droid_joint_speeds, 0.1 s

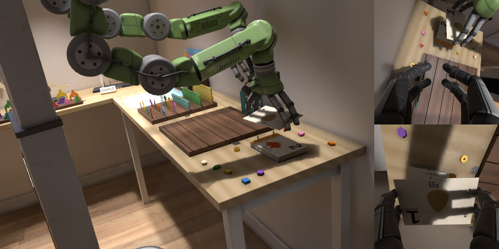R joints 15 -16 66 56 140 124 28, 499 -295 85, 9 4 -99, -6 100 4, 126, tips 19 -80 143, 18 80 143, -18 80 143, -18 -80 142. L joints -16 50 15 31 75 -125 71, 605 -87 172, -23 -46 -85, -96 -5 29, 21, tips 18 19 147, 18 -18 147, -18 -19 147, -18 19 146. Torso joints 732. Base. Camera -173 -1024 454, 44 83 -34, 85 -51 -16

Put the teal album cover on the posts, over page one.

[-0.03, 0.37, -0.36, -0.28, -0.10, -0.09, 0.54, 0.00, 0.000, 0.000, 0.000, 0.000, 0.000, 0.000, 0.000, 0.000, 0.000, 0.000, 0.000, 0.000, -0.04, -0.40, 0.00, 0.62, -0.64, 0.27, -0.85, 0.83, 0.000, 0.000, 0.000, 0.000, 0.000, 0.000, 0.000, 0.000, 0.000, 0.000, 0.000, 0.000, 0.000, 0.000, 0.000, 0.00]
